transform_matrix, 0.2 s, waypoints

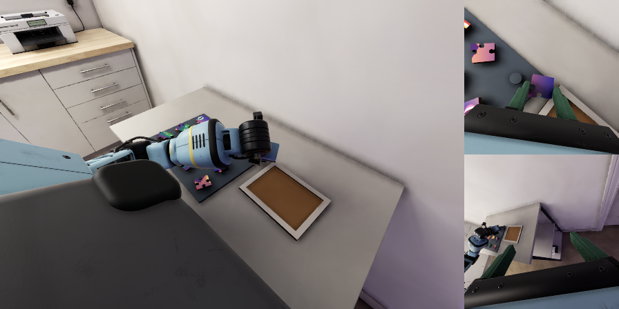R 360 -377 356, 62 46 -64, 31 -89 -34, 110. L 559 304 48, 53 24 -81, 42 -91 1, 46. Base. Head 44 45. Camera 168 57 504, 51 49 -71, 70 -72 0
right matrix: 0.721 0.310 0.619 0.360 -0.014 -0.887 0.461 -0.377 0.692 -0.341 -0.636 0.356; gripper: 0.110
left matrix: 0.737 0.416 0.533 0.559 0.341 -0.909 0.238 0.304 0.584 0.007 -0.812 0.048; gripper: 0.046
base: 0.000 0.000 0.000
head: 0.769 0.784

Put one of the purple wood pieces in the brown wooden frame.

right matrix: 0.721 0.311 0.619 0.360 -0.014 -0.887 0.462 -0.377 0.692 -0.342 -0.635 0.356
left matrix: 0.273 0.943 0.192 0.562 0.767 -0.334 0.547 0.243 0.580 -0.002 -0.815 0.046; gripper: 0.037
